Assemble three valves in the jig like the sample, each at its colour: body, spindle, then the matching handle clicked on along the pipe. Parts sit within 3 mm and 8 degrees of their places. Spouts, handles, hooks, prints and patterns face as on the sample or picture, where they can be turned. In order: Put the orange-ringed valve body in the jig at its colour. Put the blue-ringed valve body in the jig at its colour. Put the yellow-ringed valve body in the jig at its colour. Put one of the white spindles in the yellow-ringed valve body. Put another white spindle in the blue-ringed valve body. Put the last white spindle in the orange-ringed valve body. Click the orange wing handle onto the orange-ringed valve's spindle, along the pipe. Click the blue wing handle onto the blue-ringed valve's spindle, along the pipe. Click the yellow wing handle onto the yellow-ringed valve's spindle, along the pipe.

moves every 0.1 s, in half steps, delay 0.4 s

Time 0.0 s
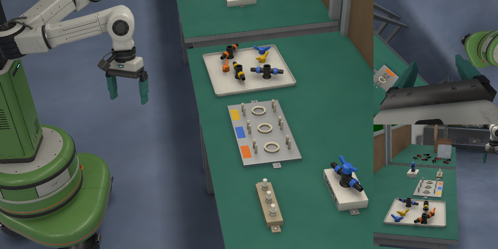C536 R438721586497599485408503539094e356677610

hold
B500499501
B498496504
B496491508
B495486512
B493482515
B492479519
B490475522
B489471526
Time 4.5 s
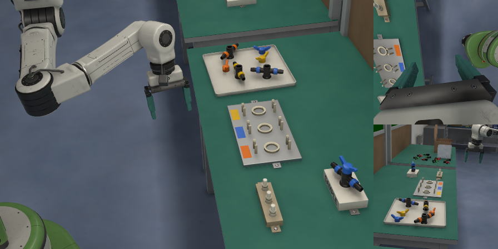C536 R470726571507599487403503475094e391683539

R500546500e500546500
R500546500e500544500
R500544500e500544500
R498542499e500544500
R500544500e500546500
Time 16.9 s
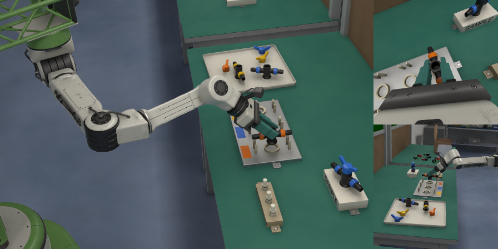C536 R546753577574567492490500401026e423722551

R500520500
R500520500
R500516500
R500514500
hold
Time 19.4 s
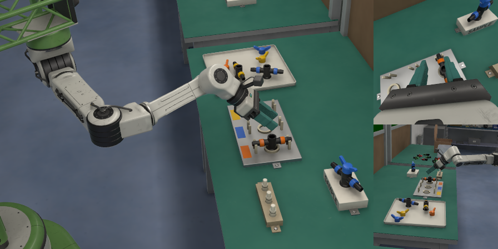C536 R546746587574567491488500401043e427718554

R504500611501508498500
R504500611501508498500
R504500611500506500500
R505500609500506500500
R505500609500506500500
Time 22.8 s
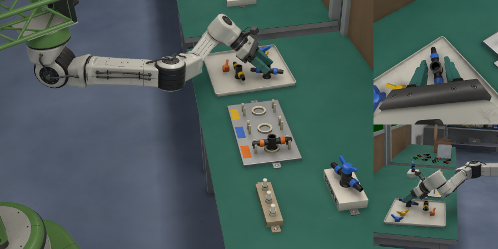C536 R555762684572565477469500405030e467724625

R498498499500500500490
R499484497
R499466493
R497448474499498502500
R493438450500494500500
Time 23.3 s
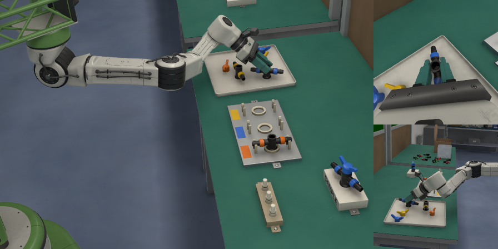C536 R555762684572565477469500405025e468723625

R490446424500488500500
R488462410500484500500
R487474403500484500500
R486484400500486500500
R487492398500488500500
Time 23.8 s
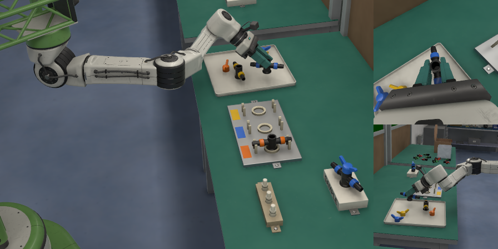C536 R554751677573565479472500404025e466717613

R485496397499488502500e452494403
R485498397499486502500
R485498397500486500500
R485504397502488501500
R485504397500488500500
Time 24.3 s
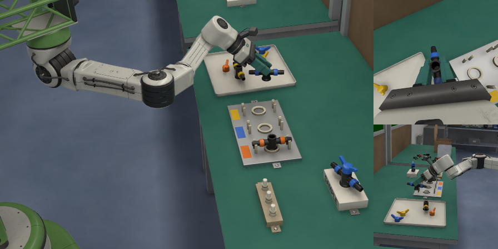C536 R550746651575565489485500401025e456716585

R487506398500488500500
R486512400500488500500
R488520405500488500500
R487528416500490500500
R492532443
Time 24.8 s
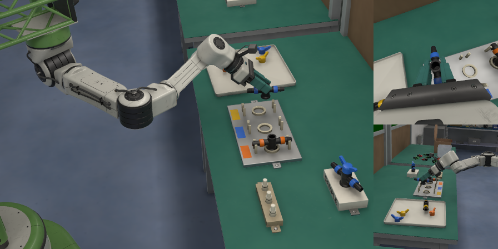C536 R546746624576565498497500400025e440718564

R495532469
R499520488
R499506497500500500500
hold
hold
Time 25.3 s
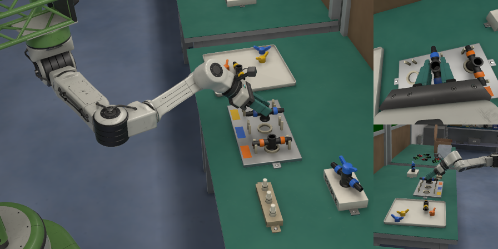C536 R544754603575566504505500400025e428722554

hold
hold
hold
R499500502
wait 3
R500506500500498500500
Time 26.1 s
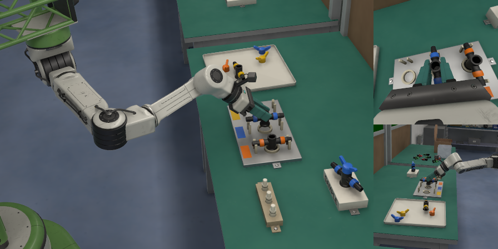C536 R544754603575566504505500400025e427723554

R503514499
R503518499501498498500
R500518500
R498518499
R500514500
R500508500
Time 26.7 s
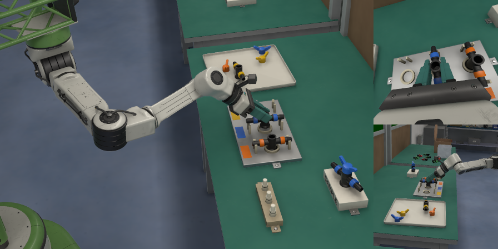C536 R544758603576565505507500400025e427725554

hold
hold
R500502500500500500512
hold
hold
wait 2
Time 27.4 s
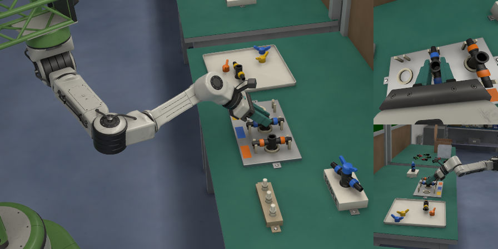C536 R544760603576565505507500400025e427727555

hold
R500490500
R499474502
R497454516499496502506
R491438540499490502500
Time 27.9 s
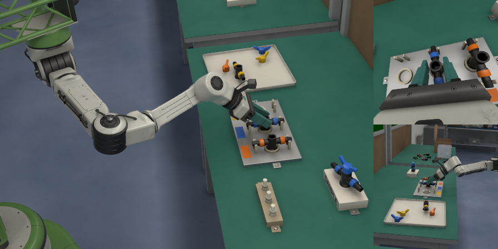C536 R544760603576565505507500400037e427727555

R488438561499480502500
R486454573499470502500
R485470582499464502500
R480478591502462501500
R479484599501462503500
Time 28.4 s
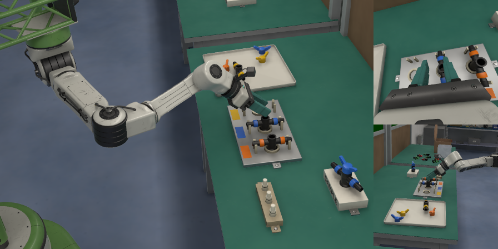C536 R542747612574566513517500401043e429718555

R477492607499464502500e529476523
R476496608499464502500e532478526
R476498604499464502500e533480529
R477500602499466502500
R478498605500468500500
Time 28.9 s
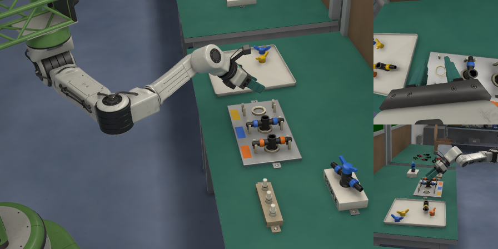C536 R537743635566567534546500411043e434711559

R476504608499468502500
R475504610499468502500
R475508606500468500500
R476514600500470500500e541500553
R480520582499478502500e534504545
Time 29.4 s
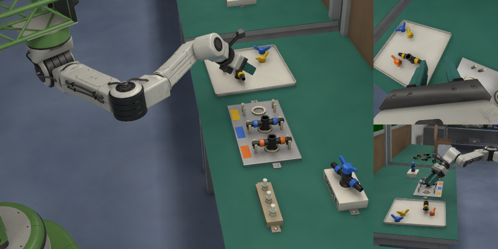C536 R531743666550568553573500431043e444708568

R488524556e523512531
R495522529500498500500e512512517
hold
hold
hold
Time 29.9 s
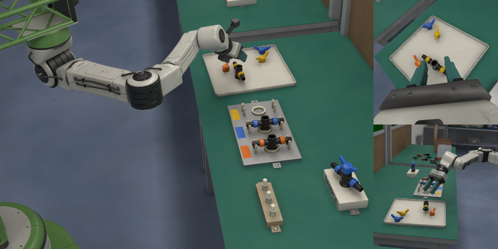C536 R526749686539569561584500446043e453709580

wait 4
R499500497
hold
R500500500
hold
hold
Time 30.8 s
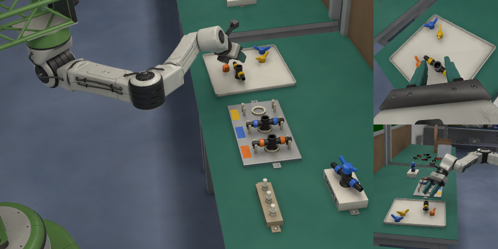C536 R526749687539569561584500446043e453709580

R505512507
R510526516
R509538518
R507540512501500498465
R504536506
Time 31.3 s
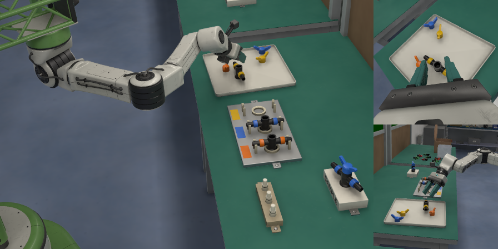C536 R526750687539569561584500446043e454710581

R501526503
R500512500
hold
hold
R500500500500500500473
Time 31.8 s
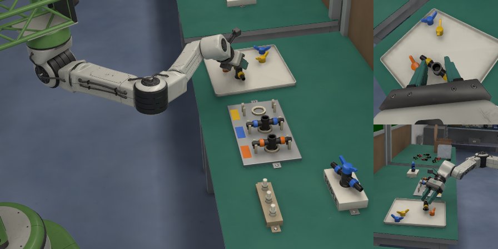C536 R528759690540568561584500446043e455717584

hold
R500496500
R500482496
R502466487500502500500
R508464470500514500500
R512472457500526500500
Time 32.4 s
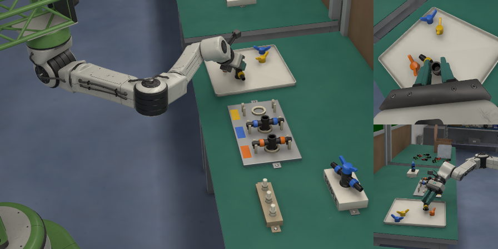C536 R528760690540568561584500446026e455717584

R512484457500534500500
R511490463500538500500
R512492466500540500500
R510494465500538500500
R511496463500538500500
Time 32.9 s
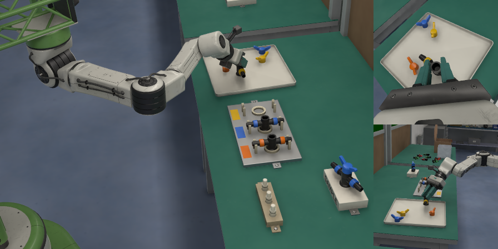C536 R530753683547568556577500436026e453715580

R511496459500538500500
R510496456500540500500
R511498454500540500500
R511498454500538500500
R510498452498538499500
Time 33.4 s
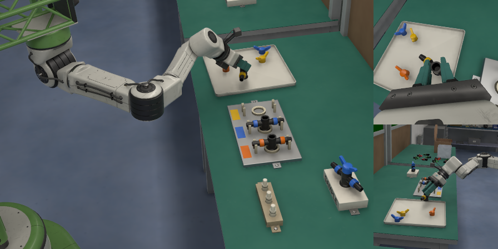C536 R533751673564568534547500412026e452719579

R508498455498538499500
R507500459500538500500
R506500461500538500500
R507500459500538500500
R508500453498538499500
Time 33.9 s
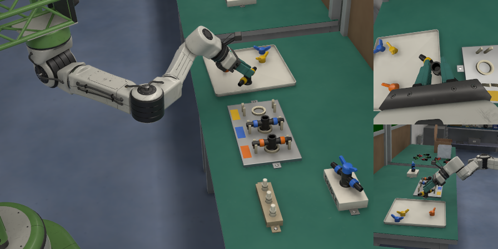C536 R535751661572568512516500401026e453720580

R508500446500538500500
R509500444500538500500
R507498448500538500500e509490513
R506498452500538500500
R503500453500538500500
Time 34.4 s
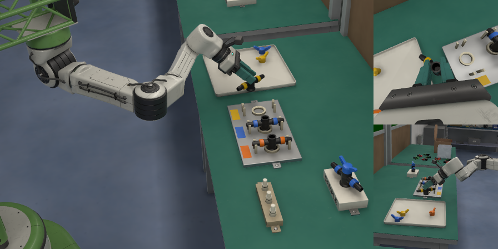C536 R537751650572568487482500402026e455720583

R504502451500538500500
R507502445498536499500
R507504448499524502500
R506508456499510502500
R504504473
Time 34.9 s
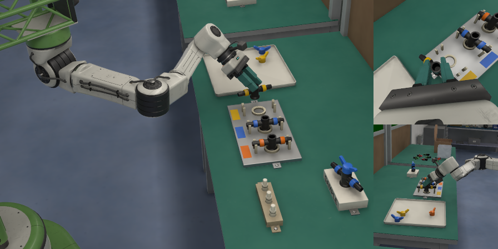C536 R539751635562568461446501416026e457720586

hold
hold
hold
hold
R498506499501502498500
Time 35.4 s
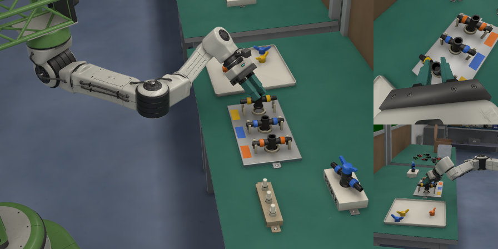C536 R541753626557568454437500422026e456721585

R498514499
R501518498
R501518498
R500518500
R499516502
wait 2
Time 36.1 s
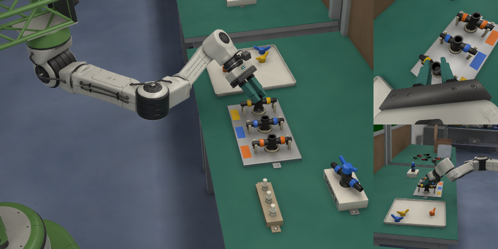C536 R541755626557568454437500423026e456723585

R500502500500500500512
hold
hold
hold
R498496499
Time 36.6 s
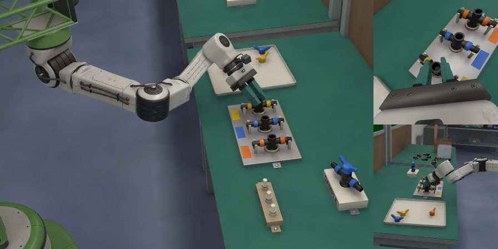C536 R541758626557568454437500423026e456724585

R498482495
R498466486500500500492
R496458458500498500500
R493460428
R491468404500496500500e454476431
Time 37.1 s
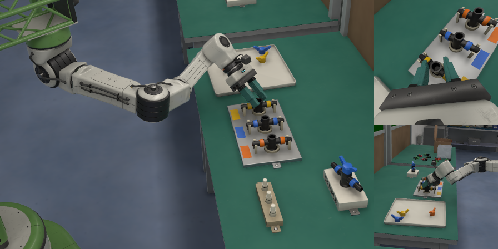C536 R541756625557568454437500423038e455723585

R491480395498494499500
R491488391498494499500
R490492393500494500500
R488494392501494498500
R489498390
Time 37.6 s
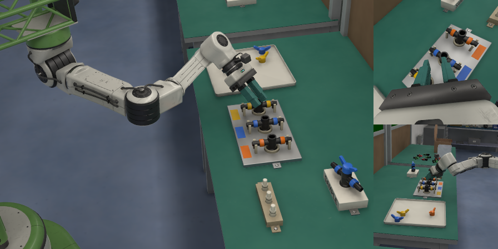C536 R539748603559567455439500420030e446718571

R491498391498496499500
R491498391498494499500
R489500390498494499500
R488502392
R490502393501496498500e448496470
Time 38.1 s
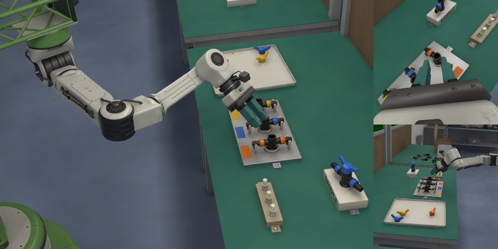C536 R536747578561567458443500418030e430719556

R490502393501494498500
R489504395498494499500
R491508404498496499500
R491512427
R494514453
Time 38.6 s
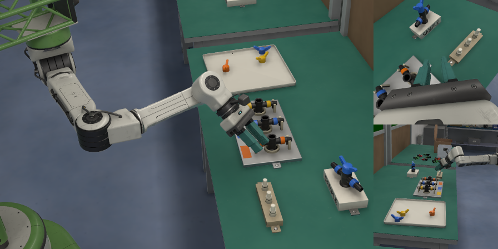C536 R534748549563566460447500415030e415719547

R497510479
R499504493
hold
hold
hold
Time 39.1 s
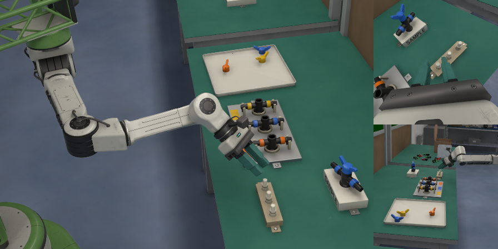C536 R532751532564566461448500414030e410720545

hold
hold
R501498503
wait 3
R507510495
R513520491
R516528490
R512528493501498498478
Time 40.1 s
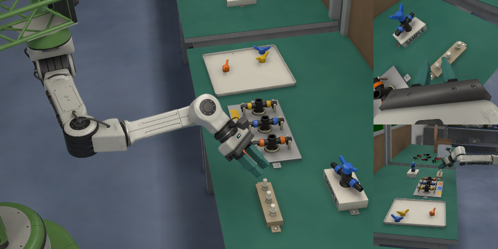C536 R532750532564566461448500414030e410720545

R506528496
R501522498500500500500
R500512500
hold
hold
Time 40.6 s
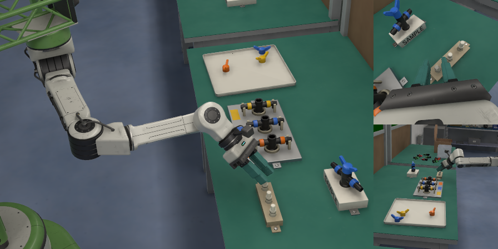C536 R535757530565566462449501414030e412724546

R498500499500500500494
R500500500500500500494
R500496500500500500495
R500484500
R499466502
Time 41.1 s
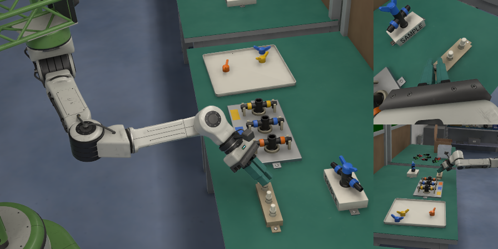C536 R535759530565566461449500414011e412725546

R500448509
R502440523500498500500
R504446555500490500500
R505456585500482500500
R507470604500478500500e508474502
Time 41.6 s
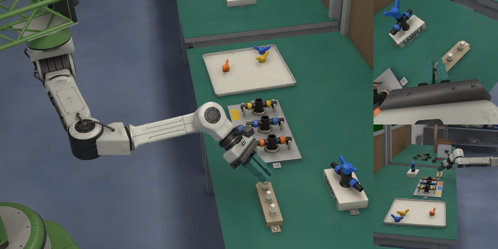C536 R535751531565566461449500414011e412722546

R507478608500476500500e512480503
R507488610502478501500
R507494610502480501500
R508496611500480500500
R507498610500480500500
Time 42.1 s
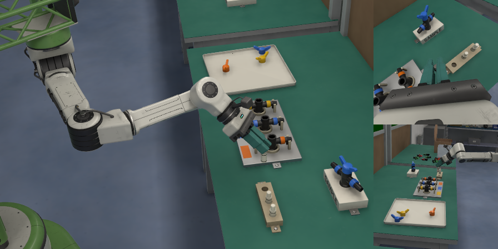C536 R537742552570565471462500407011e414715546

R507500610500482500500
R507498610500482500500
R507500608500482500500
R506500607500484500500
R507502610500484500500
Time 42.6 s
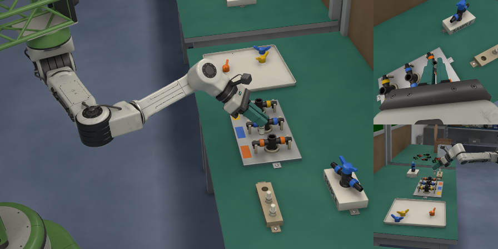C536 R538741582574566484479500402011e421715550

R507500610500482500500e542496532
R506502603502484501500e544494533
R503502595502488501500e543496534
R503504572e536500531
R503506548
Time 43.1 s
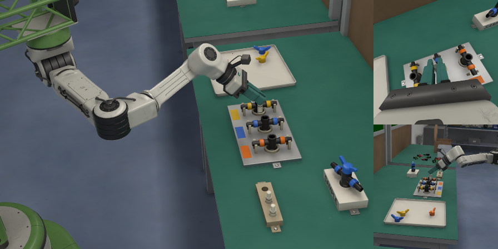C536 R540742611575566496495500400011e432715557

R502504523
R500502509
hold
hold
hold
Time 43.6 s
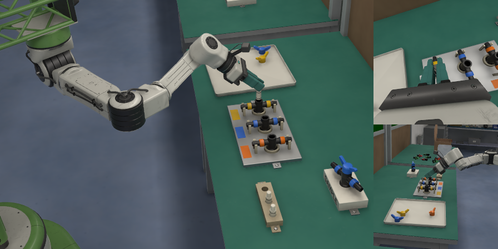C536 R541743627575566500500500400011e440715564

hold
hold
R499498497
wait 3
R499508502
R499516502498500499500
R499524502
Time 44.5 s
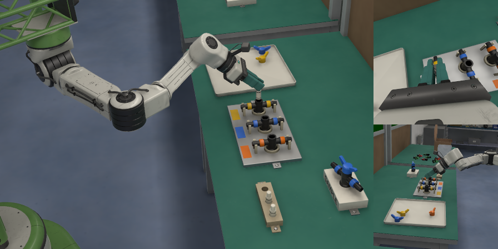C536 R541743627575566500500501400011e440715564

R500528500
R500534500
R500538500500500500500
R500536500
R500530500
R498526499
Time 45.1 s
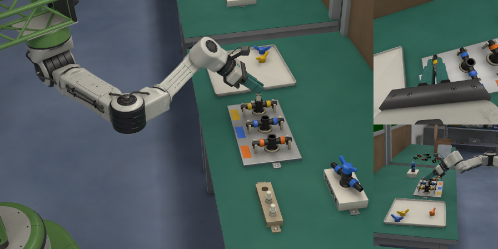C536 R541748627576565500500500400011e440719564

R498522499
R500516500
hold
hold
R500508500501500503510
